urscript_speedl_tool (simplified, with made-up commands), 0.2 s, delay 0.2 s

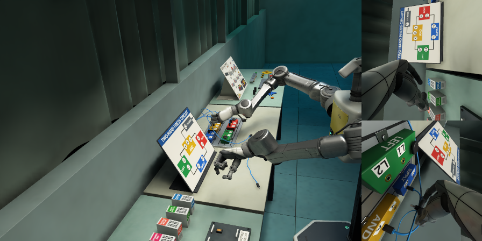R 134 787 1796, -71 36 60, -65 0 -76, 0, tips 18 41 123, 22 60 124, 7 48 70, -11 46 62. L 103 716 1056, -58 73 -37, 57 4 -82, 12, tips 16 -31 123, 18 -71 124, 7 -47 80, -11 -43 71. Base. Camera 899, -3 40 92, 100 8 0

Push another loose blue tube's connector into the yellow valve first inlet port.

right: speedl(in_tool([0.011, -0.010, 0.013, 0.01, -0.01, -0.02]), a=5)
right: rq_move(254)
right: set_thumb([-0.005, -0.036, 0.023])
right: set_index([-0.008, 0.030, 0.022])
right: set_middle([0.000, 0.001, -0.006])
right: set_ring([0.002, 0.005, -0.005])
left: speedl(in_tool([0.000, 0.000, 0.000, 0.00, 0.00, 0.00]), a=5)
left: rq_move(226)
left: set_thumb([0.000, 0.000, 0.000])
left: set_index([0.000, 0.000, 0.000])
left: set_middle([0.000, 0.000, 0.000])
left: set_ring([0.000, 0.000, 0.000])
set_base([0.000, 0.000, 0.00])
